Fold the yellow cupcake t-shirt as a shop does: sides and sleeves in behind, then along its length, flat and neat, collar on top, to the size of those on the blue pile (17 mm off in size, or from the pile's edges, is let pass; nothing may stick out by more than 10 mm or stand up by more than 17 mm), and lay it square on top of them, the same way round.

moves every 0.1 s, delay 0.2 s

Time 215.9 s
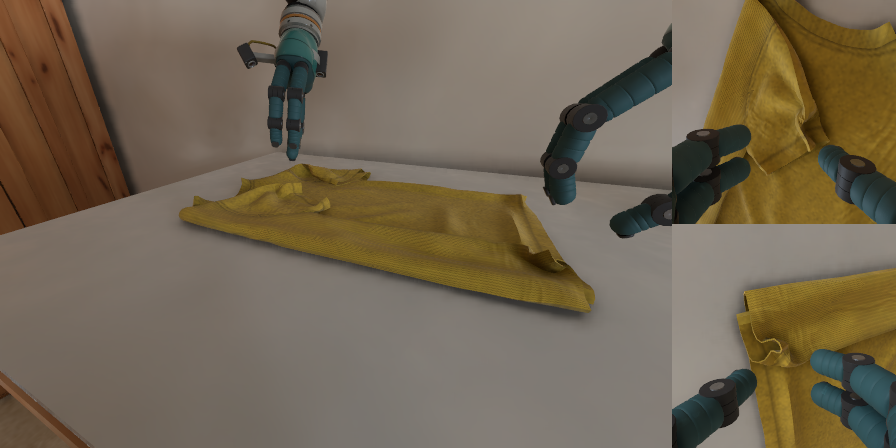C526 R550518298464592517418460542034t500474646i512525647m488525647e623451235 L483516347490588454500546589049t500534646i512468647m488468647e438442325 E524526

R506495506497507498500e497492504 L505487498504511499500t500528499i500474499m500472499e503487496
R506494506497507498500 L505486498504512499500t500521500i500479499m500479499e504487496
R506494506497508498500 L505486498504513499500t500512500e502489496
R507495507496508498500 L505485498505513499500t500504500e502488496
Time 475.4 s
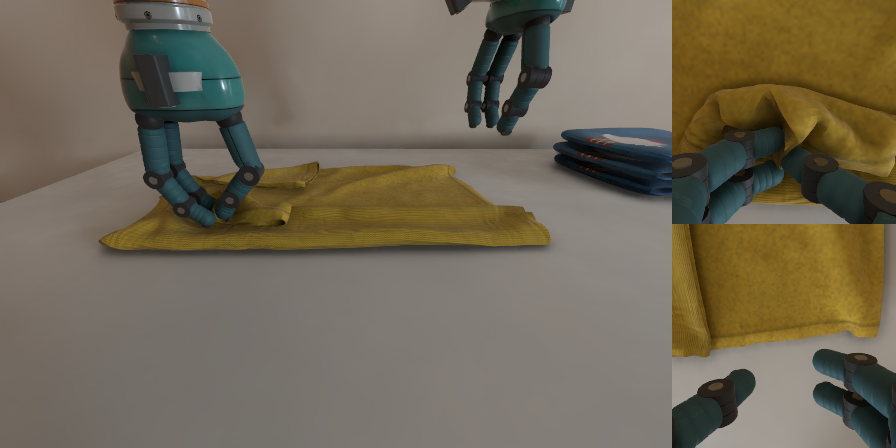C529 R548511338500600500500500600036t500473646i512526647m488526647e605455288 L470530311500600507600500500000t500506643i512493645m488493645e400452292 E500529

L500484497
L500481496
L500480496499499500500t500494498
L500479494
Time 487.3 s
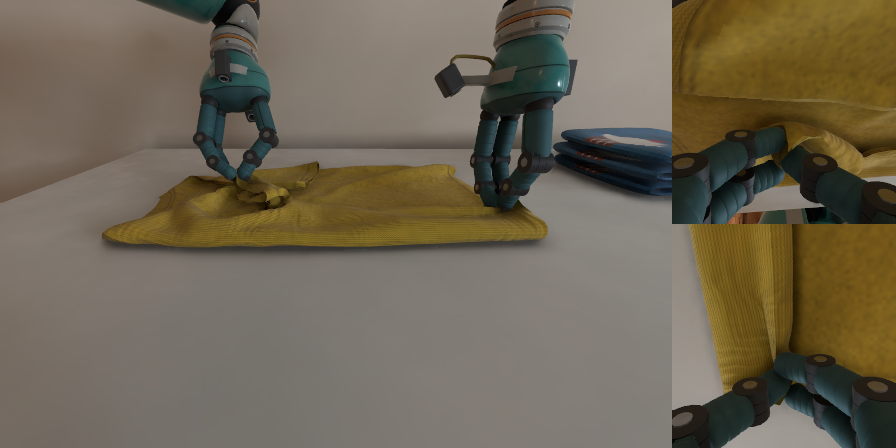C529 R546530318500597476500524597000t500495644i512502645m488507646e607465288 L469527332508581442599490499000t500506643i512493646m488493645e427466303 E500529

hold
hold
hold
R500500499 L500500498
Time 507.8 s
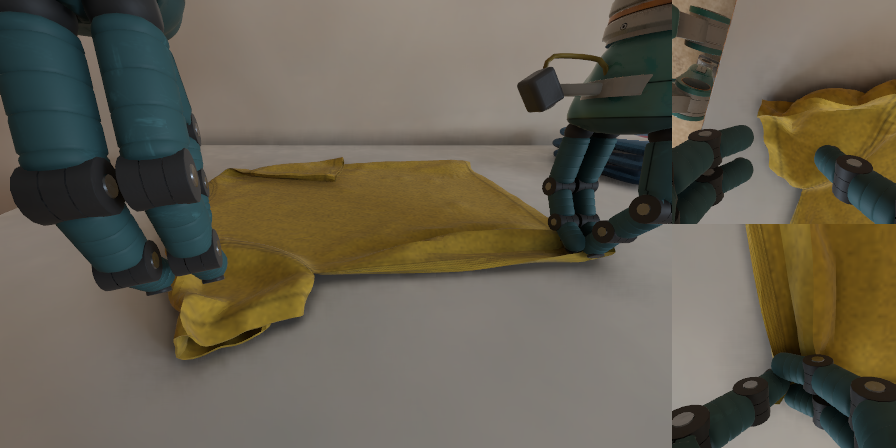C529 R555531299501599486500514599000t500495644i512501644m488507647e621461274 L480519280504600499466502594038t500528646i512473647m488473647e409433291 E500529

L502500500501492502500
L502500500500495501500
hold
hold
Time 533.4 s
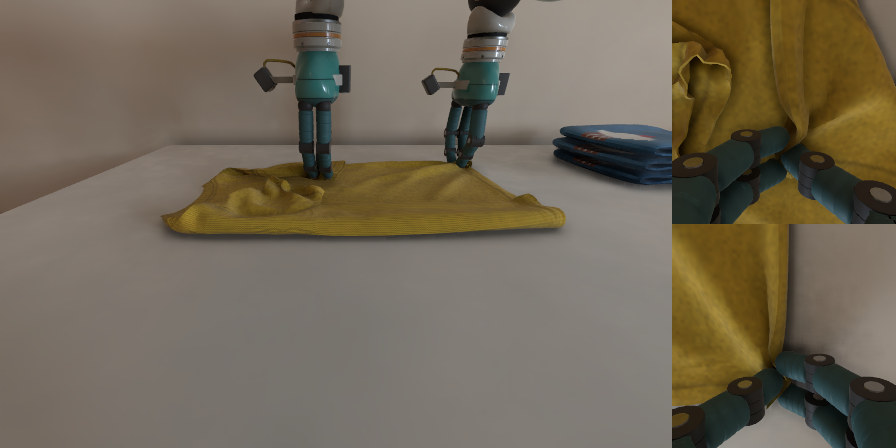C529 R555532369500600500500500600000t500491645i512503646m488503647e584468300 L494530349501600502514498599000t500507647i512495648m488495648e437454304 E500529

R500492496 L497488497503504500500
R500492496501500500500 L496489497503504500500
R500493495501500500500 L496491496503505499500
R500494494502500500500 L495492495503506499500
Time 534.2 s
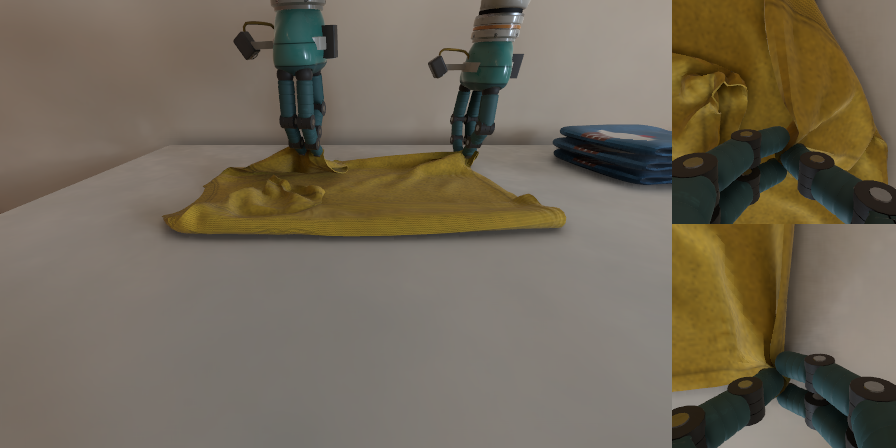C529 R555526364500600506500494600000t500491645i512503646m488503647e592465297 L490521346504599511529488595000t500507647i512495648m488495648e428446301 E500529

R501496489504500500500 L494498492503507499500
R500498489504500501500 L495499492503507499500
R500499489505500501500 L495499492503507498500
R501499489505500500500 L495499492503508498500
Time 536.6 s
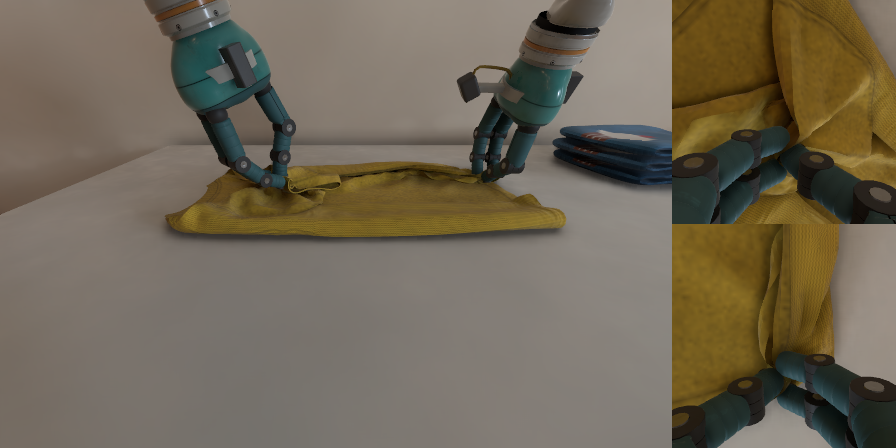C529 R555530347500593538500462593000t500491645i512503646m488502646e615463281 L481526328526593526566463566000t500506647i512495648m488495648e399447290 E500529

R501500497 L500501498
R501500495 L499501497499499501500
R500500495 L498500497499498502500
R500499494 L499500496499498502500
R500499494 L499500496498498501500
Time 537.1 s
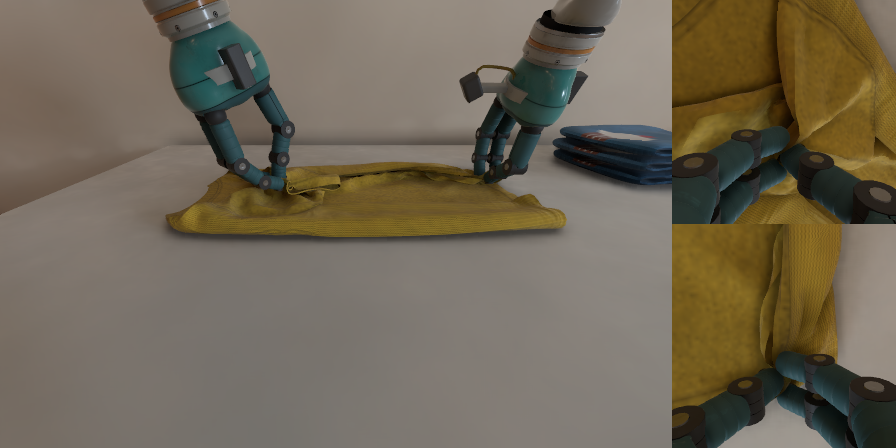C529 R556530345500593538500462593000t500491645i512503646m488502646e616463280 L480527328525593525565464567000t500506647i512495648m488495648e399447290 E500529

R500500495 L498501496498498501500
R500500495499500500500 L498500497499499501500
R500500495 L499500497499499501500
R500500496 L500500497499499501500
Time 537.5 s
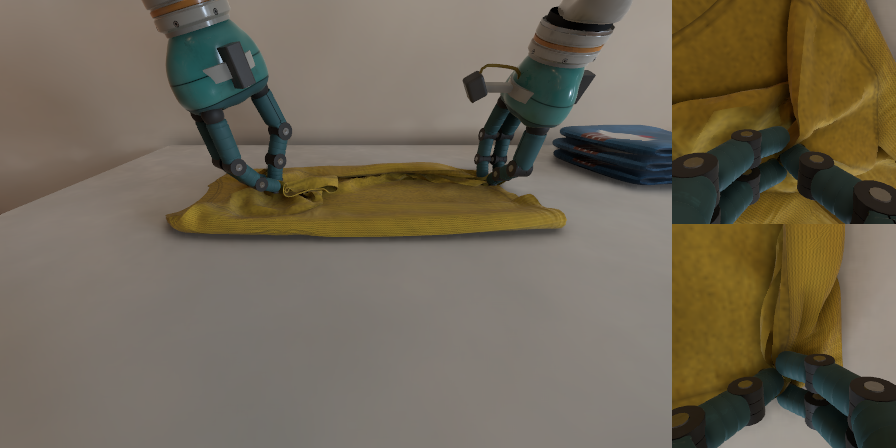C529 R555530343500593538500462593000t500491645i512503646m488502646e617463279 L480527326523594524564467569000t500506647i512495648m488495648e400446291 E500529

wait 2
R500500500
hold
L499500500
hold
R500500499 L498501499
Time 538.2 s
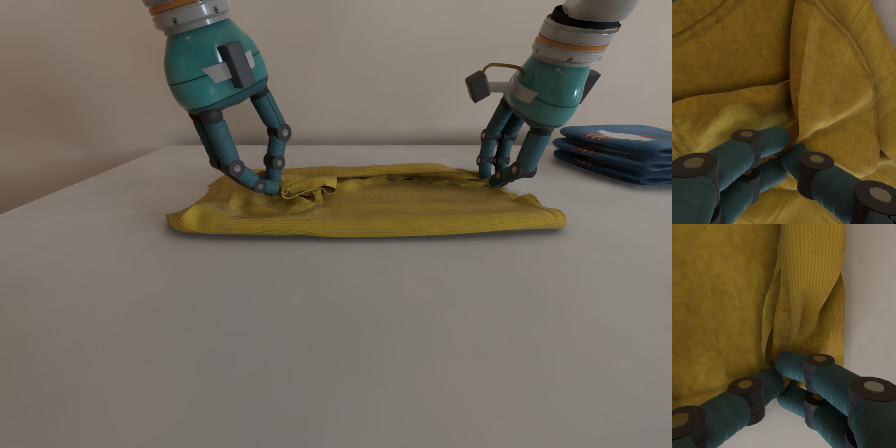C529 R556530341500593537500463593000t500491645i512503646m488502646e617463279 L480527325521595523564468570000t500506647i512495648m488495648e400446291 E500529

L497502499
R501501499 L497502498
R501501499 L497501498
R500501498 L497501498
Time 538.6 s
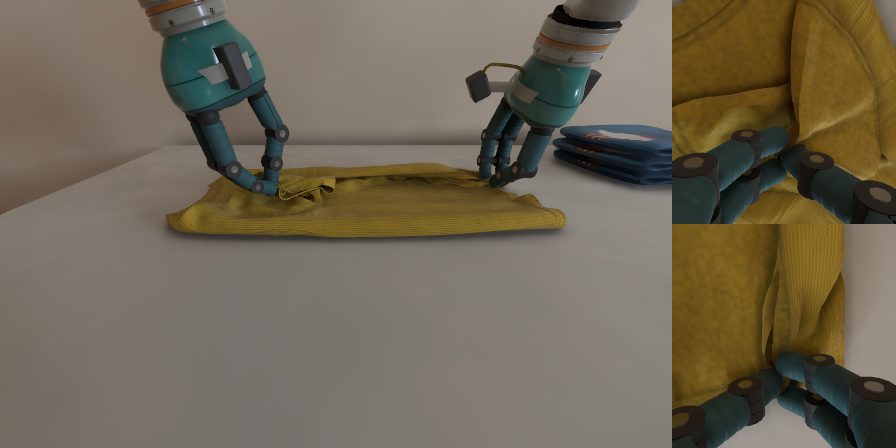C529 R556530341500593537500463593000t500491645i512503646m488502646e617463278 L479527325521595523564468570000t500506647i512495648m488495648e399446290 E500529

L497501499
L498501499
hold
hold
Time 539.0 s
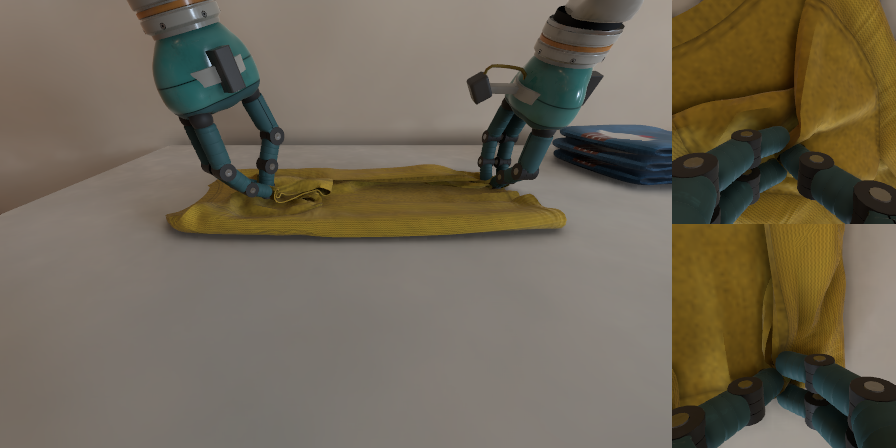C529 R556530340500593537500463593000t500491645i512503646m488502646e618463278 L477528324521595523564468570000t500507647i512495648m488495648e398446290 E500529

hold
Rm500490495 Lt500486493i500511495
R500500499t500507496i500497497m500496497 L499500500t500492495i500505496m500506496
Rt500499499i500506499m500506499 L499500499t500503498i500496498m500496498
Rt500493500i500511500m500512500 Lt500509499i500490499m500491499
Rt500492501i500511501m500512501 L500500500t500510500i500490500m500490500
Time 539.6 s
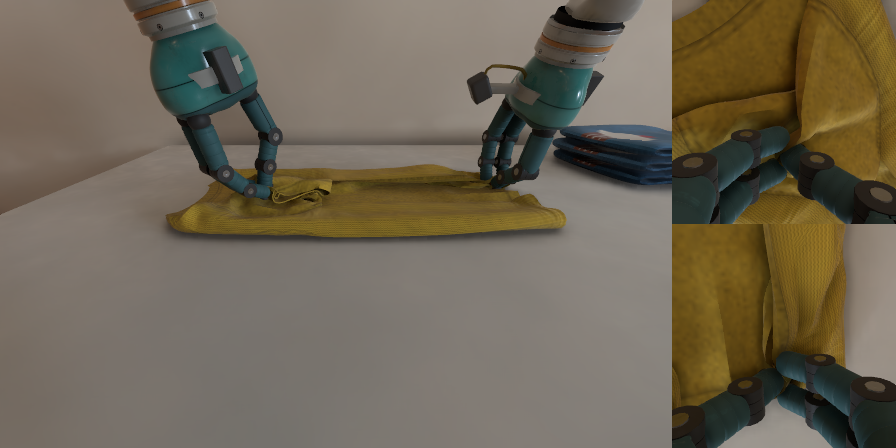C529 R556530340500593537500463593000t500491645i512504646m488503646e618463278 L477528324521595523564468570000t500507646i512495647m488495647e398446289 E500529

hold
Rt500498501 Lt500503500m500497500
Ri500501500m500501500 Li500499500
hold
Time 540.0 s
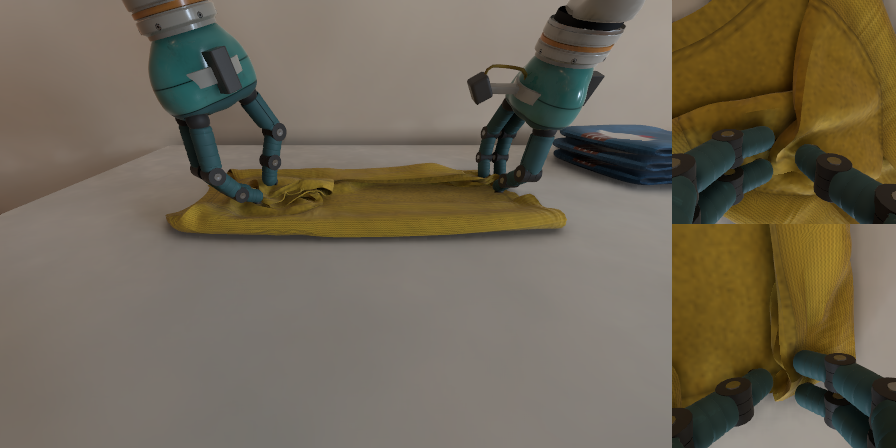C529 R556530340500593537500463593014t500484645i512515647m488515647e618463278 L477528324521595523564468570014t500516646i512485647m488485647e398446289 E500529

hold
R500499499 L499500499
hold
R500499499 L499500499
R500500499 L499500499
L499500499
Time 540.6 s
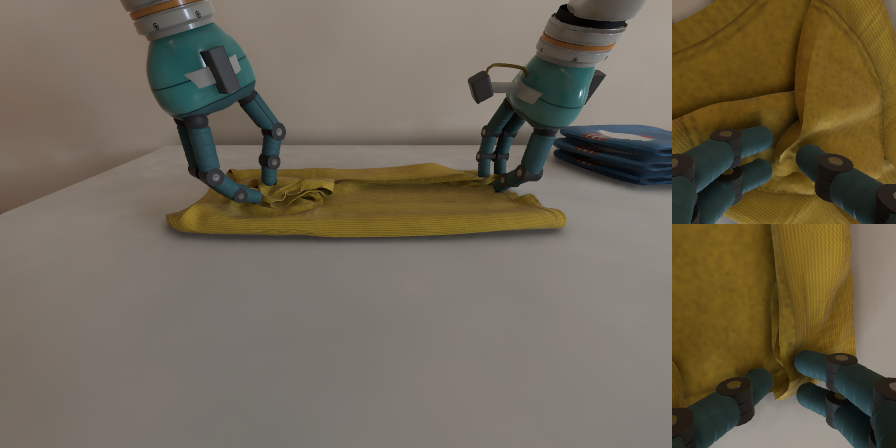C529 R556530340500593537500463593014t500484646i512515646m488515647e618463278 L477528323521595523564468570014t500516645i512485647m488485646e397446289 E500529

hold
hold
R501493493497500500500t500496500i500504500m500504500 L496494494t500504500i500496500m500496500
R501486487494499500500 L492488488500500501500m500495500
R500483488493497499500t500492500i500507500m500507500 L493485490500501502500t500512500i500488500m500487500
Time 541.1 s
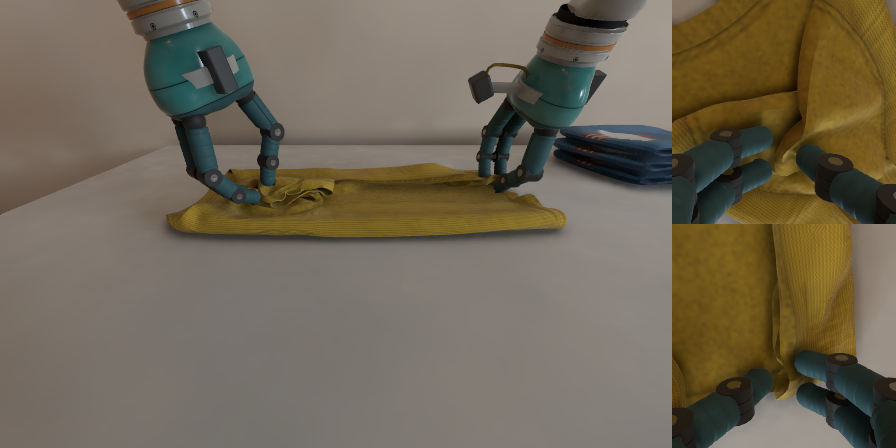C529 R556530340500593537500463593014t500484646i512515646m488515647e618463278 L476528323521595523564468570014t500516645i512485647m488485646e397446289 E500529

R500486493493493497500 L497486495500503504500t500519500i500481500m500481500e502486497
R500487496493491497500i500504500 L500487499500505506500t500523500i500477500m500477500e508485501
R501487497493490497500 L501487501500507508500e511490504
R502486498493490496500 L502486502500507509500e511491505
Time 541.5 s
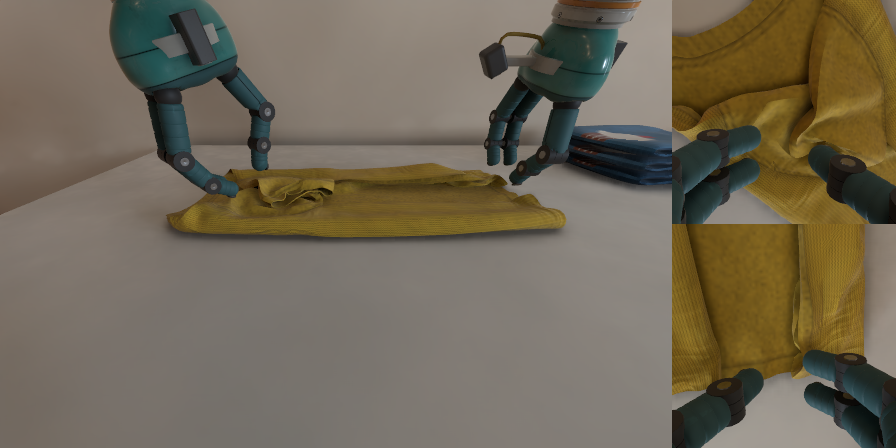C529 R556524335500596528494472596027t500477646i512521646m488521647e618459277 L474522319519595523566470569036t500527646i512474647m488474647e395442286 E500529

R501487498492489496500 L502487502500507509500e515491506
R502487498492488496500 L502487502500508510500e514488505
R503489498491488495500 L503487503500509510500
R503489498491488495500 L504486504501509511500
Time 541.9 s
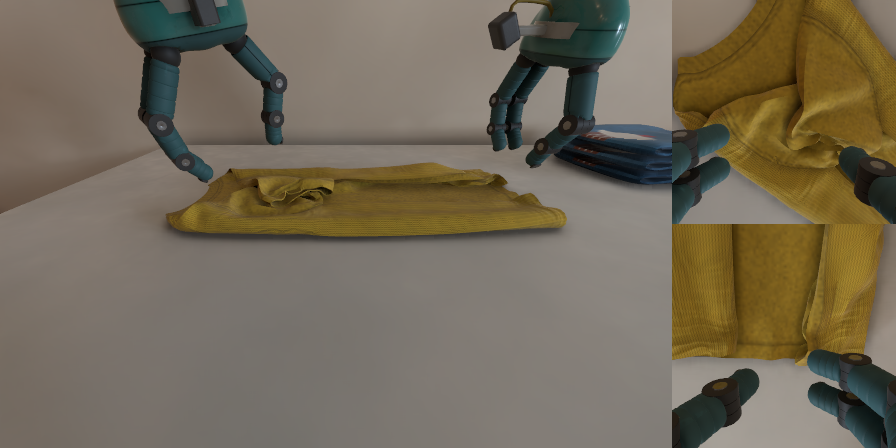C529 R557518334502598518478483596030t500476646i512523647m488523647e616456279 L474516320509597522576479561069t500544645i512458647m488458647e400437288 E500529

R503489497492487496500t500497500i500503500m500503500 L503485504501509511500
R505488495496485497500 L504483504501509511500
R505489493499483499500m500503500 L505481504501509510500t500504500i500496500m500496500
R506489492501483500500 L505478504502509507500t500512500i500487500m500488500
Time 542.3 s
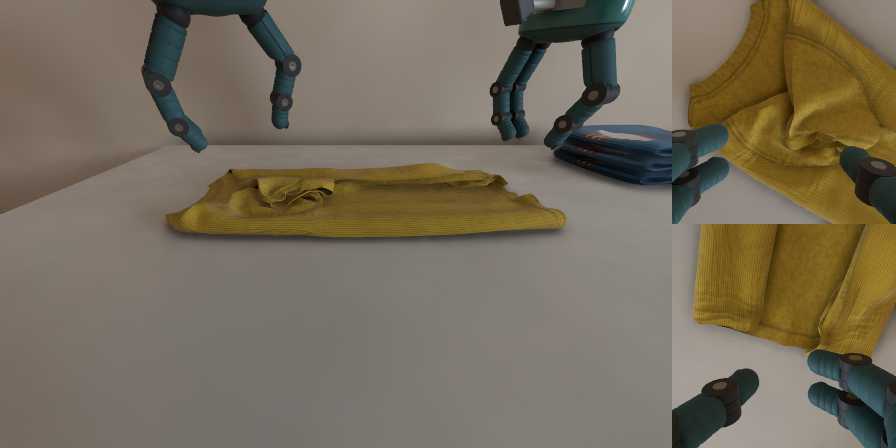C529 R558513332507600506459498591031t500475646i512523647m488523647e613454282 L475510321497597522586492550070t500544645i512458647m488457646e408433290 E500529

R507489492502483501500 L505477505503508504500t500517500i500480500m500480500
R508489492502482501500e512492486 L507475506505507502500t500525500i500477500m500477500
R509490491501482501500e511491485 L509473507505508501500t500519501i500480500m500480500e504487495
R509490491501483501500 L511471508505508501500t500512500e506484494
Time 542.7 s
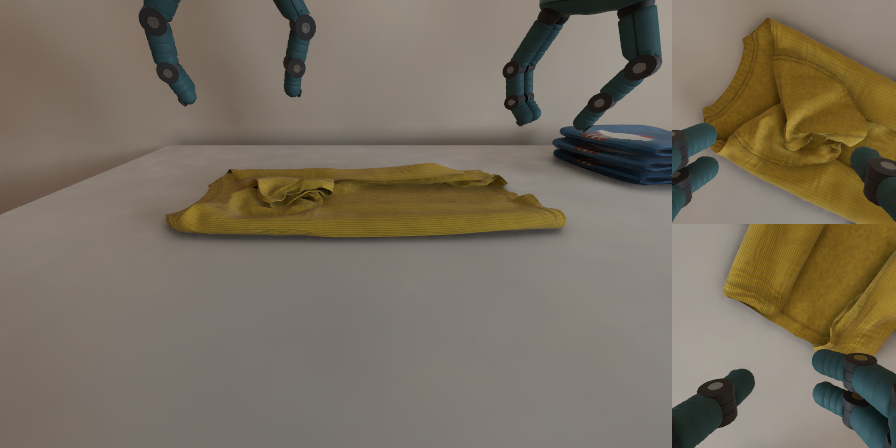C529 R561508329506600508437497578036t500473646i512526647m488526647e617452278 L477501324489596526592500538091t500554646i512446647m488447647e413428291 E500529

R510490491501483501500 L512469509505507501500t500507499m500494500
R511492490501483501500 L513470510504507501500t500503499
R511491491502483501500 L514469510504507501500
R511492491501484501500 L515468510504507501500
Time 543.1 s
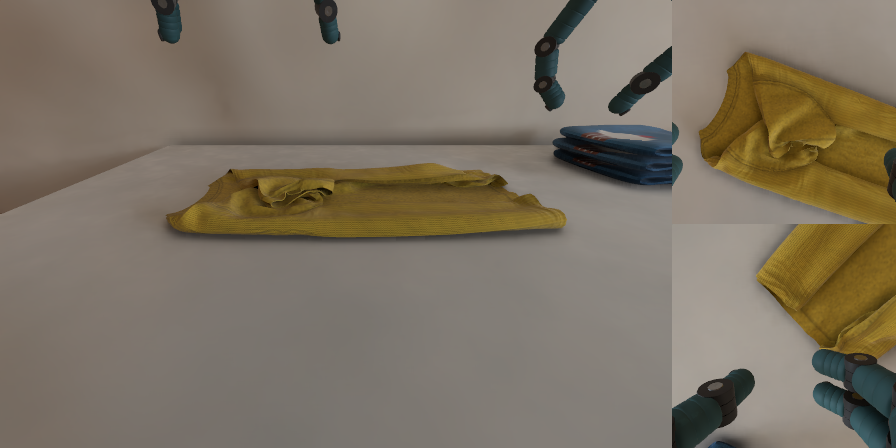C529 R565504325502599511419495558036t500473646i512526647m488526647e622449271 L482488327491593535596499527126t500574646i512426647m488426647e416422289 E500529

R512493490501485501500 L516468511504507501500
R512493491501485501500 L516468511504507500500
R512494491501486500500 L516469511504506500500
R511495491501487500500 L515470511504506501500
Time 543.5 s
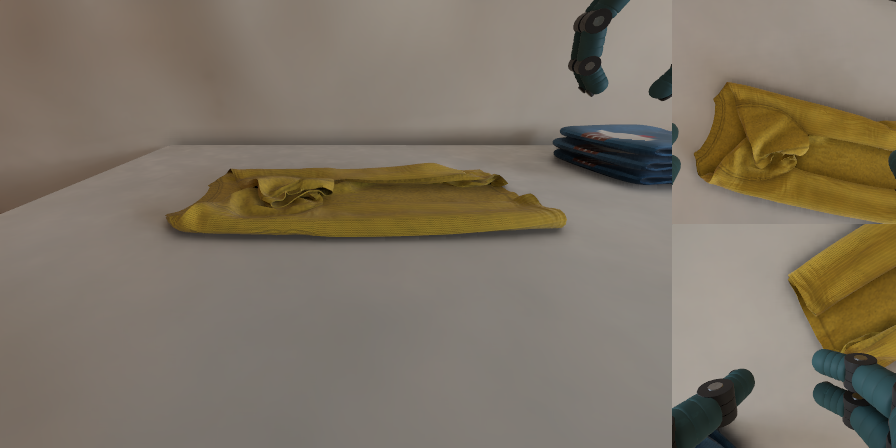C529 R570500321498599513407493537036t500473646i512526647m488526647e627447263 L488474332494591541599499517126t500576645i512426647m488426647e421418288 E500529

R511496491501487501500 L515472510503506501500e515489496
R510496492501488501500 L514473509503505501500
R510496492501489500500 L513474509503504501500
R509497493501490500500 L512476509503504500500
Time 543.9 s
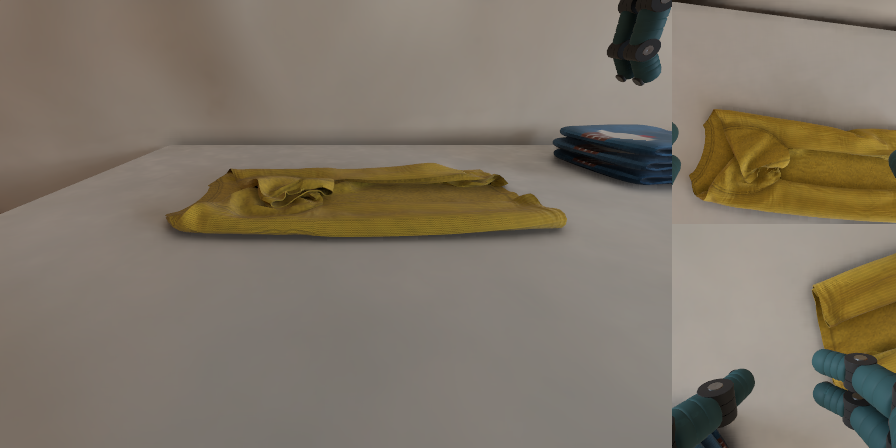C529 R575498317494599514402492516036t500473646i512526647m488526647e630445255 L495461337497589546600500507126t500576645i512426647m488426647e426413286 E500529

R508498494501492501500 L511480508503504500500
R504499496500495501500 L507487505
hold
hold
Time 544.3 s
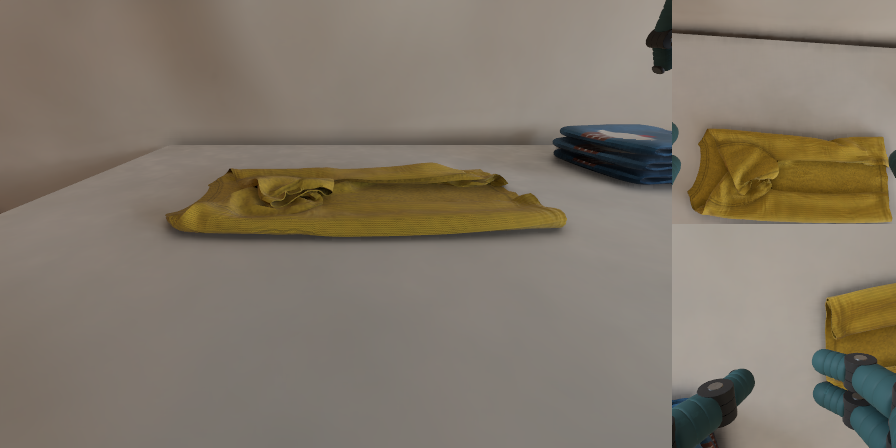C529 R578497314491599515400491501036t500473646i512526647m488526647e633444249 L500450341499587550600500501126t500576645i512426647m488426647e432411286 E500529

hold
hold
R495501501499504499500t500505500i500496500m500495500 L496506499499499500500t500495501i500504500m500505500
R490502502499508499500t500504499i500498500m500497500 L491512499497497500500t500487501i500512500m500512500
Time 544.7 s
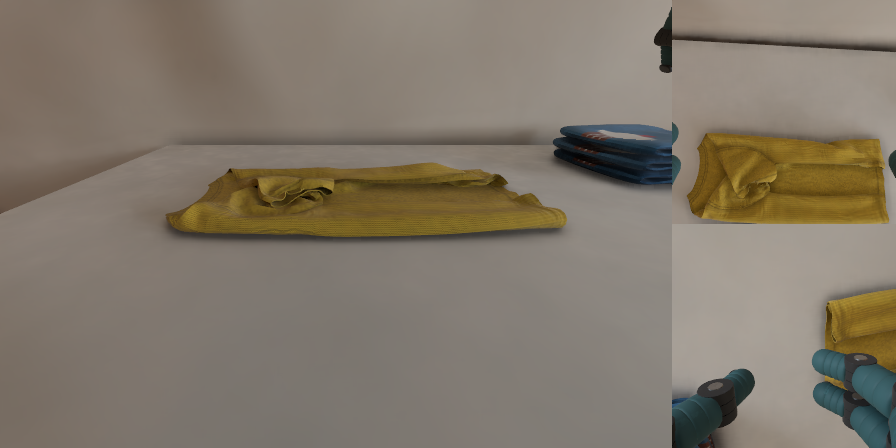C529 R579496313491599514400491500036t500473646i512526647m488526647e633443248 L501449341500587550600500501126t500576645i512426647m488426647e433410285 E500529

R486502502499510499500t500508498i500495499m500494499 L488516500496496499500t500488500
R484502502498511500500t500502500i500499500m500499500 L488517499496496499500t500490499i500510499m500510499
R483503502498513500500t500506499i500496499m500496499 L487519499496495499500t500494499i500510499m500510499
R482504503498514499500t500499500i500499500m500499500e490501521 L486520499495495499500t500494500i500510500m500511500
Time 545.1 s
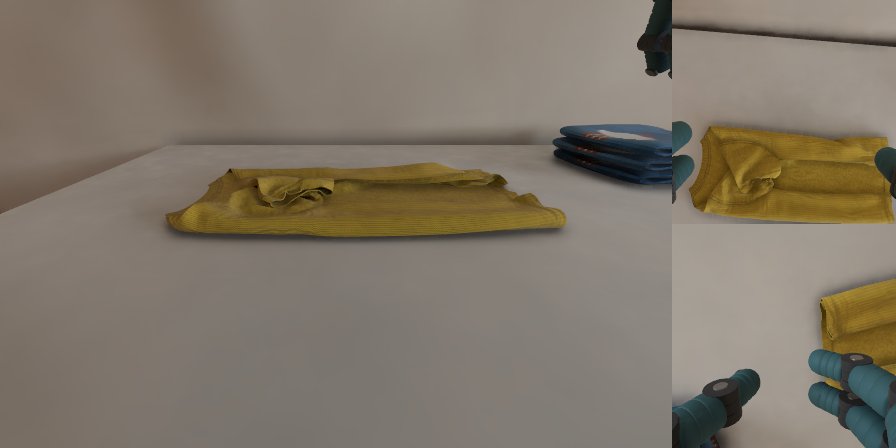C529 R575497314493599514401492509029t500477645i512523646m488522647e631444252 L498453341498588547600500504112t500565646i512437647m488436647e430412286 E500529

R480505503497514499500t500499500 L486522499495495499500t500494500i500511500m500512500
R478505504497515499500 L485523499495495499500t500493500i500512500m500512500
R477507503497516499500 L484526499494494499500t500493500i500511500m500512500
R477507503498516499500m500501500 L484526499494494499500t500492500i500512500m500512500
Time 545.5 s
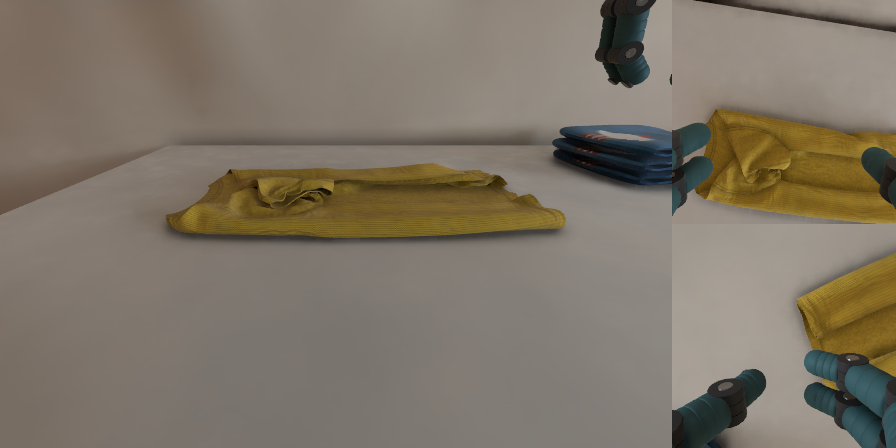C529 R567499315496599511405493530024t500479645i512521646m488520646e627446261 L492463340496591541599499512092t500557646i512448647m488448647e426416288 E500529

R476508504498517499500 L484527499494494499500t500492500i500512500m500512500
R475508505497518499500 L484528499494493499500t500491500i500512500m500512500e490509502
R475509505497518500500 L484529499494493499500t500491500i500512500m500512500
R475509504497518500500 L485529499494493499500t500491500i500512500m500512500
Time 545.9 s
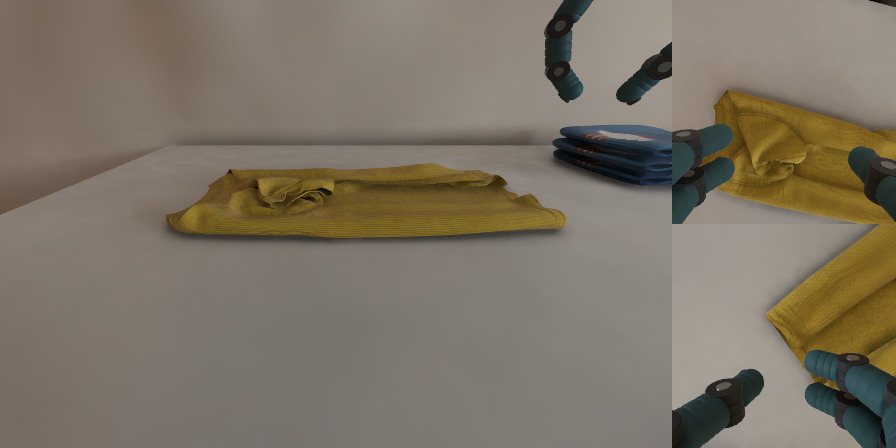C529 R557502317500600508415496552025t500479645i512521646m488521646e620448273 L485474339495594532598499521069t500548646i512462647m488463647e421421290 E500529

R474510504498518499500e478501521 L486530499494493499500t500489500i500505500m500505500
R474510504498518499500 L486530499494494499500t500488500i500506500m500505500
R474511504499518500500 L487529499494494498500t500488500i500503500
R475512504500518501500 L487530499494495498500t500499500
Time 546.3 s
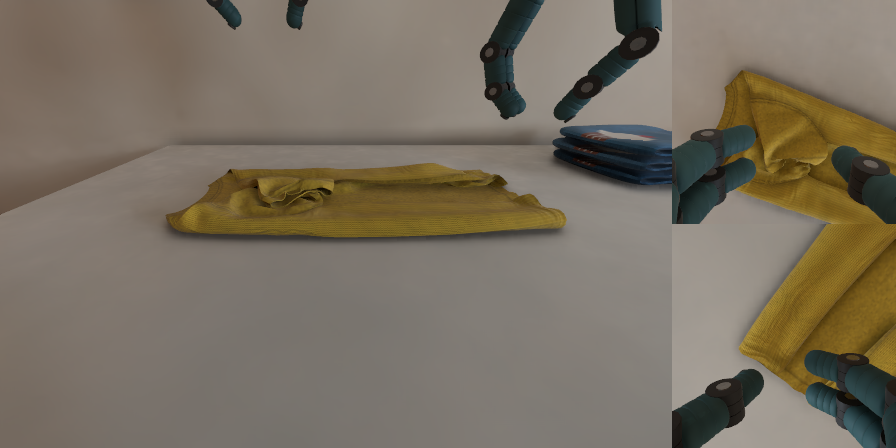C529 R546506318503600503432500574026t500479645i512521646m488521646e611450283 L478487339493597523595500531045t500537646i512475647m488475647e417426291 E500529

R476512505500518501500 L488529499495495497500t500496499i500505499m500505499
R476513504500518501500 L488529499495495497500i500501500m500501500
R477514504500517501500 L489528499496496498500t500493499i500503499m500503499
R478514504500515501500 L490527500496496498500t500497500i500498500m500498500
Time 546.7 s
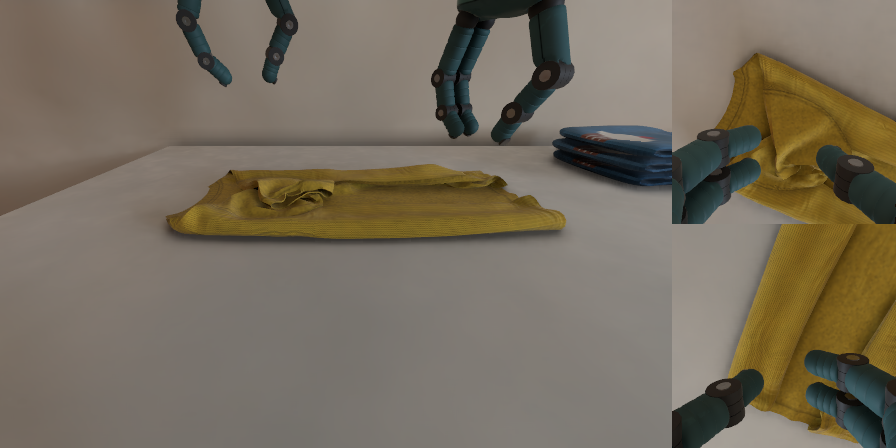C529 R533512320503600501458500591026t500479645i512521646m488521646e600454291 L472502338495599513592499540032t500528646i512479646m488479646e411435293 E500529

R479514504500514501500 L491525500496496498500i500501500m500501500
R480513504500514501500 L492524500496496498500t500499500i500498500m500498500
R482512503500513501500 L493522499496497498500
R483511503500512501500 L494521499496497498500t500499500
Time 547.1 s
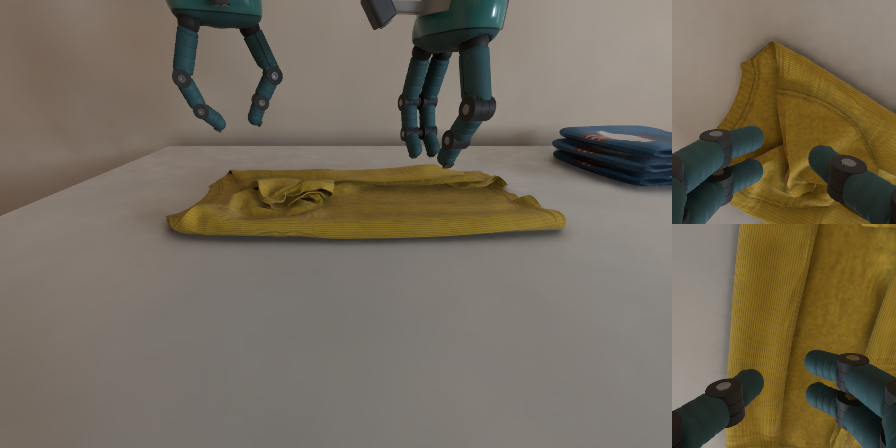C529 R525518322501600500477500597026t500479645i512521646m488521646e594457295 L468513337497600507589499545028t500524645i512479646m488479646e409439293 E500529

R485511503500510501500 L495519500497497499500e500507502
R487509502500509500500e488502505 L496516500498497499500
R493505501 L498508500499499499500
R497501501
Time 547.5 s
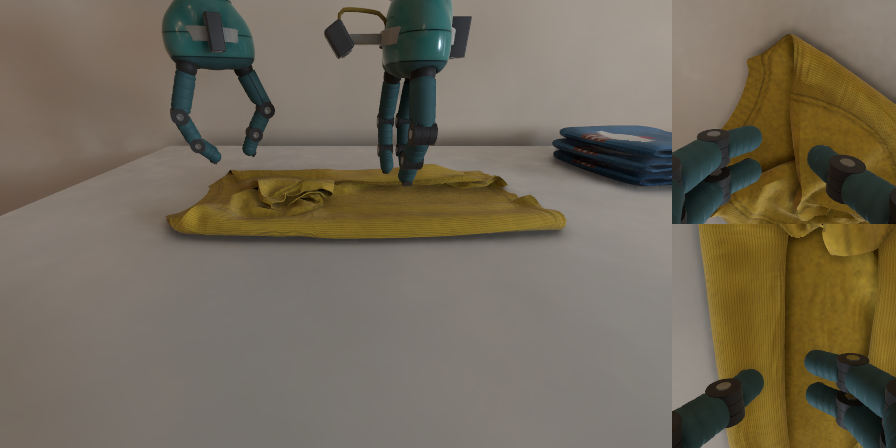C529 R517523323500600499495501600026t500479645i512521646m488521646e588460298 L465522337499600501587500549028t500523645i512478646m488478646e408444294 E500529

hold
hold
hold
hold
R500502499 L501503500500499500500t500499500i500501500m500501500
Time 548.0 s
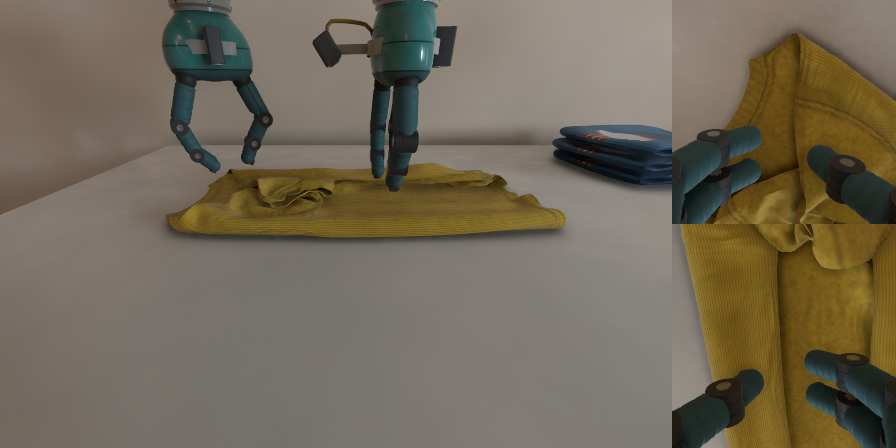C529 R515524324500600500500500600026t500479645i512521646m488521646e586460299 L465524337500600500587500550028t500523645i512478646m488478646e407445294 E500529

R500505499 L502505501500498500500t500495499i500503499m500503499
R500507499 L502507502500497500500t500499500i500501500m500501500
R500507499 L502508503500497500500t500495498i500504499m500504499
R500508499 L502509503500497500500t500501501i500499501m500499501
R500509499 L502510503500496500500t500502501i500499501m500499501
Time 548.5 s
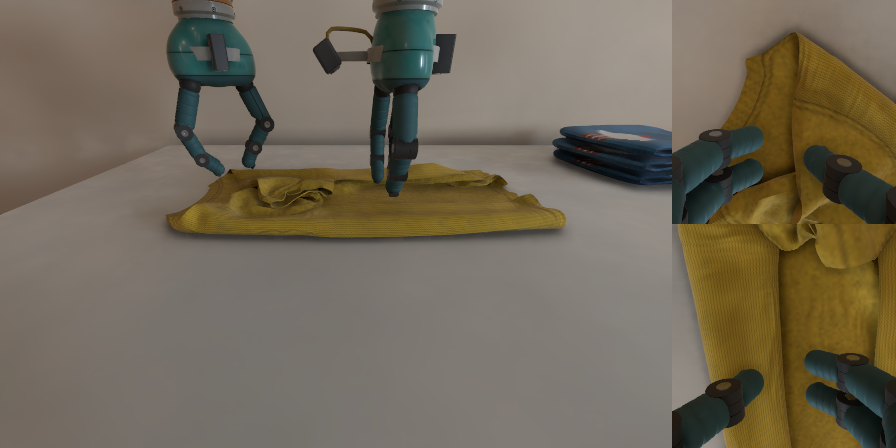C529 R515526323500600500500500600026t500479645i512521646m488521646e586461299 L465526338500600500585500552024t500521645i512480646m488480646e408446295 E500529

R500508499 L503509502500496500500
R500508499501501501500 L503508502500497500500
R500507499 L502507503500498500500
R500505500500500500500 L501506502500498500500
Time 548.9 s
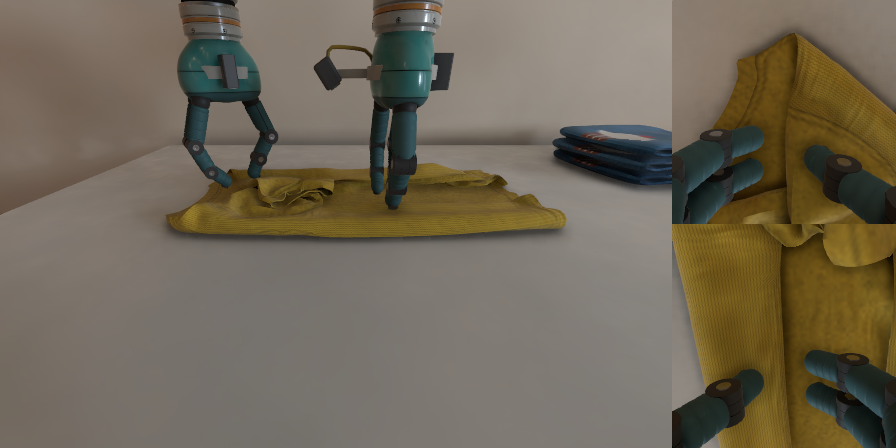C529 R515529323500600500500500600026t500479645i512521646m488521646e586463299 L467530339500600500582500557025t500522645i512479647m488479647e410448296 E500529

R500503500 L501504501
R500501500
hold
hold
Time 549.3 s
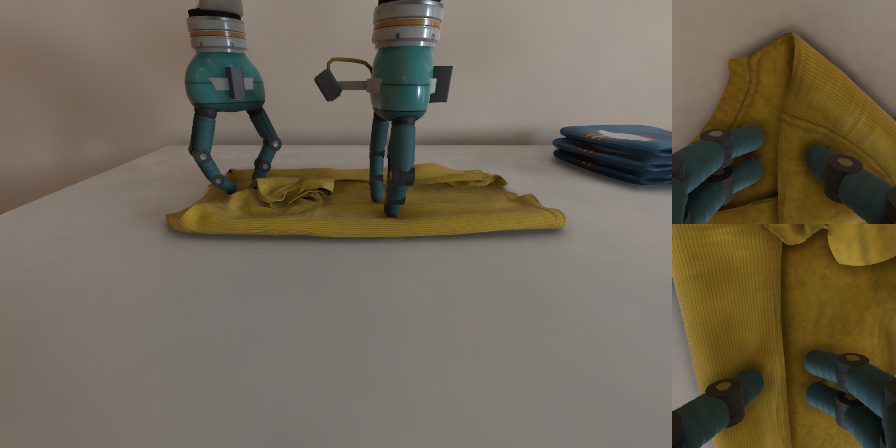C529 R515532323500600500500500600026t500479645i512521646m488521646e586464299 L467532339500600500581500559026t500522645i512479647m488479647e411450297 E500529

hold
R500500500t500501500i500498500m500498500 Li500501500
R500500499t500502500i500499500 L501499500t500496499i500503499m500503499
R500500498i500498500m500497500 L501500501t500493498i500506498m500506498
Rt500501500i500499500m500499500 L502500501
R500501499t500504499i500497499m500497499 Lt500495498i500504499m500504499
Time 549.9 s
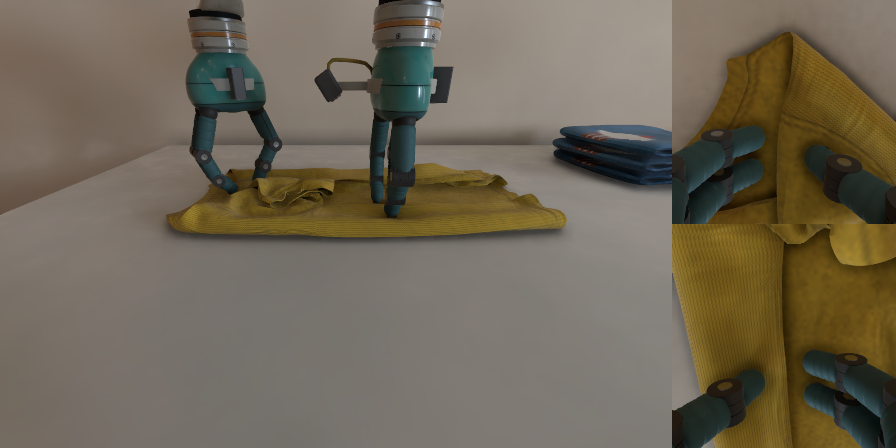C529 R515531322500600500500500600023t500480645i512520646m488520646e586464299 L467532340500600500581500559023t500520645i512481646m488480646e411450297 E500529

Rt500504500i500496500m500496500 L501500501t500498501i500502501m500502501
R500500499
Rt500502501i500497501m500497501 Lt500501501i500499501m500499501
Ri500500501m500499500 Lt500502501
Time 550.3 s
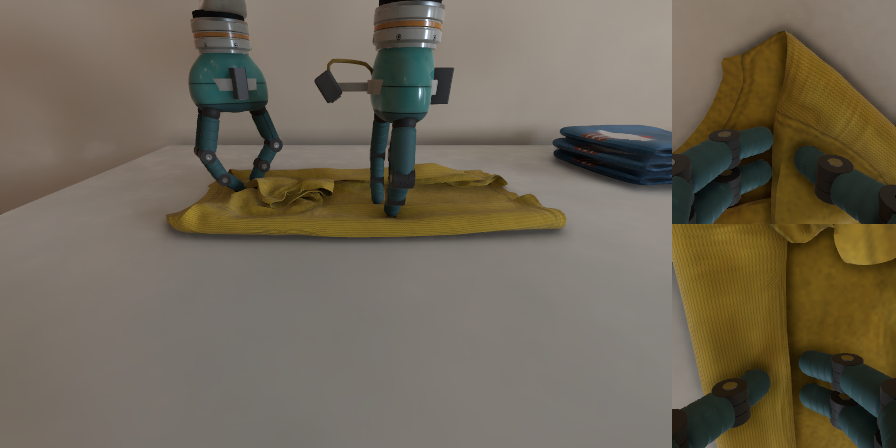C529 R515532322500600500500500600017t500483645i512517646m488517646e586464299 L468532340500600500581500559013t500515644i512485646m488485646e412450297 E500529

Rt500501500i500498500m500498500 Lt500499500i500501500m500501500
Rt500503499i500498499m500497499 Lt500501500i500499500m500499500
R500501499t500501500i500499500m500499500 L501500501t500497499i500502499m500502499
Lt500497501i500504501m500504501
R500501499t500504499i500497499m500497499 Lt500497501
R500500498t500508497i500493498m500494498 L501500500t500497501
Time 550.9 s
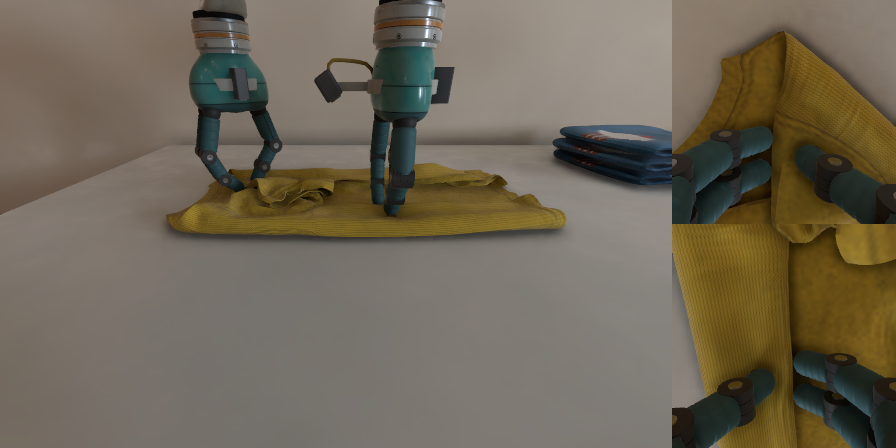C529 R515532322500600500500500600011t500486645i512514646m488513646e586464299 L468532340500600500581500559014t500515645i512485646m488485646e412450297 E500529

Rt500510496i500492497m500492497 Lt500495500i500506500m500506500
Lt500495500i500506500m500506500
Rt500505498i500495499m500495499 Lt500495500i500506500m500506500
Lt500495500i500506500m500506500
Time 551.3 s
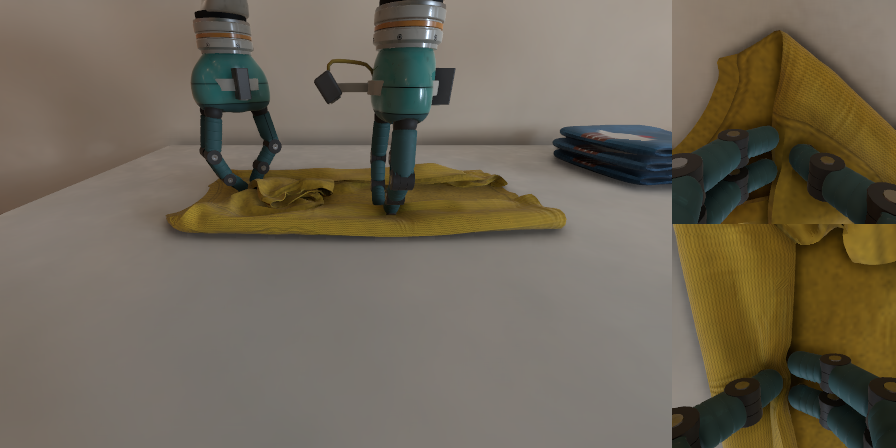C529 R515532321500600500500500600000t500492643i512509645m488509645e587464299 L468532340500600500581500559005t500511646i512489647m488489647e412450298 E500529

Lt500494499i500507499m500507499
Rt500504499i500497499m500496499 Lt500494499
Lt500495498i500505498m500505498
Ri500497499 Lt500490495i500508496m500509496
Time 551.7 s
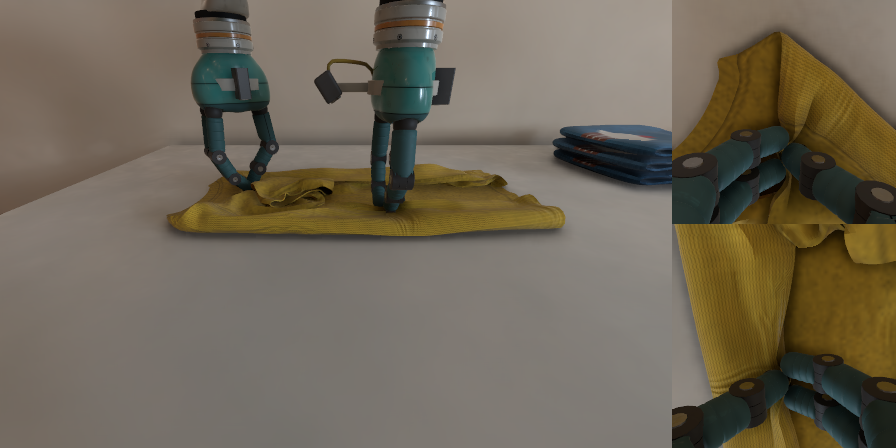C529 R515532321500600500500500600000t500494643i512506644m488507645e587464299 L468532340500600500581500559000t500507647i512495648m488495648e412450298 E500529

Rt500505498m500495498 Lt500486493i500512494m500512494
hold
Li500511495
hold
R500500501
R500499502 L500499499
R500498503 L500497498
R500497503 L500497498
R500498504 L499498498
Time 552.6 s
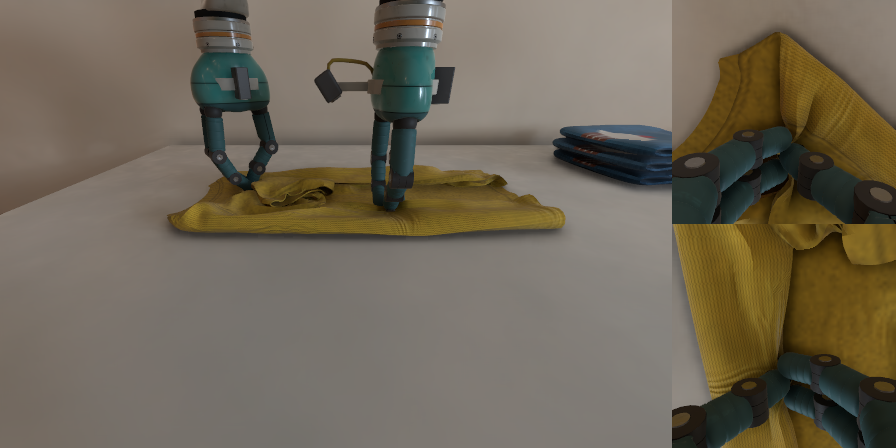C529 R515531322500600500500500600000t500495643i512504644m488507645e586464299 L468532340500600500581500559000t500506646i512497647m488495648e412450297 E500529

R500499504 L499498497
R500499504 L499499496
R500499504 L500500496
R500500504 L499500497
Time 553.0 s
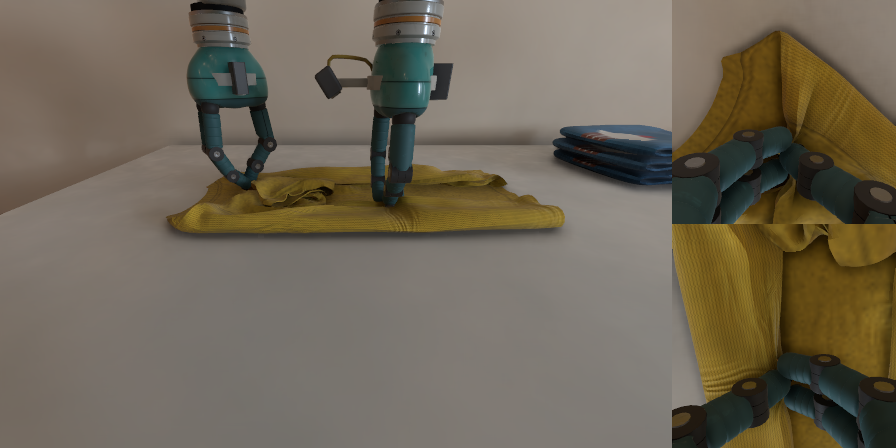C529 R515531323500600500500500600000t500495643i512504644m488507645e586464299 L468531339500600500581500559000t500506646i512497647m488496648e411449297 E500529

R500501504 L499500497
R500501504 L499501497
R500502504 L500501497
hold
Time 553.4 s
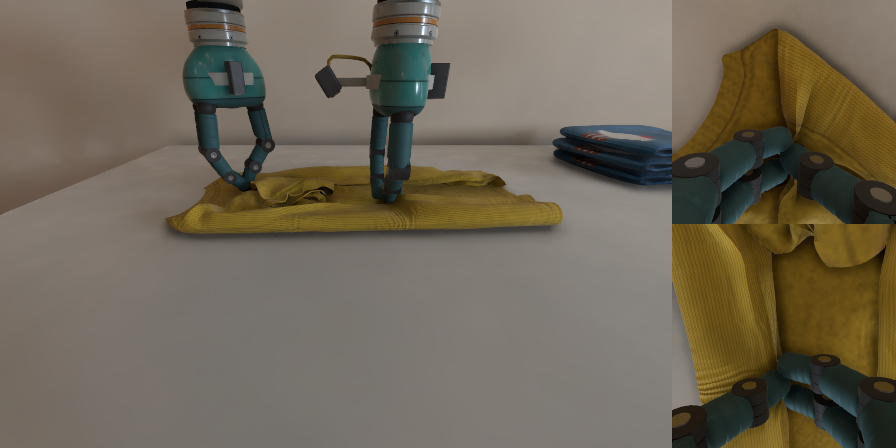C529 R515531325500600500500500600000t500495643i512504644m488507645e585464299 L468531337500600500581500559000t500506646i512497647m488496648e410449296 E500529

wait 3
Li500510496m500511495
Rt500501500i500501501m500498500 L499500500t500493496i500504497m500505497
Rt500494502i500506502m500504501 L499500499t500503499i500495499m500496499
R500499501t500490503i500509503m500507502 Lt500508499i500490499m500491499
Rt500490502i500508502m500507501 Lt500510500i500489500m500490499
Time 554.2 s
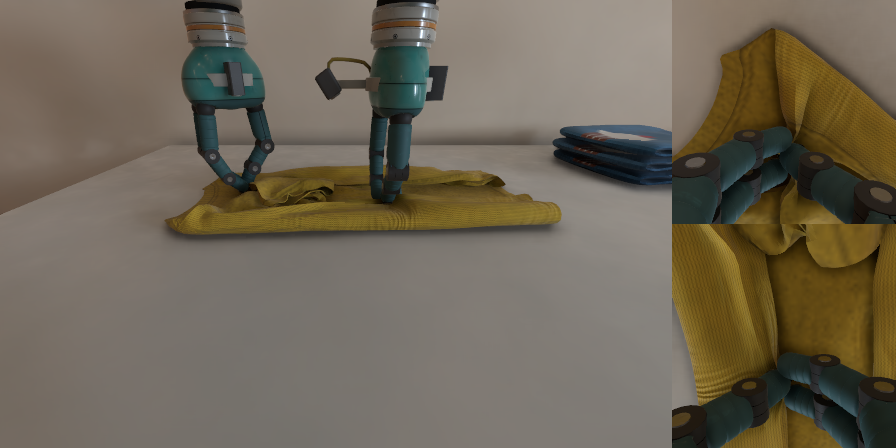C529 R515531326500600500500500600000t500495643i512504644m488507645e585465299 L468531337500600500581500559000t500506646i512497647m488495648e410449296 E500529

R500500500t500494501
Lt500503500i500497500m500497500
hold
hold
